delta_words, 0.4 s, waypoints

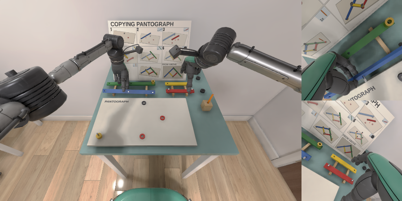R 149 335 397, -1 100 1, 0 -1 100, 96, tips 15 -12 123, 24 105 124, 6 106 125, -10 41 67, -21 39 59. L -134 436 443, 0 75 -67, 0 -67 -75, 7, tips 15 -35 125, 25 -57 126, 6 -56 125, -10 -40 63, -20 -34 60. Base. Head 0 40. Camera 473, 0 77 64, 100 0 0

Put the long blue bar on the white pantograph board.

R right 0t500500500i499500500m500500500r500500500l500500500 L right 1 up 25 away 13 tipaway 21 open 14t500506499i500493500m500492500r500500502l500497500 B500500500
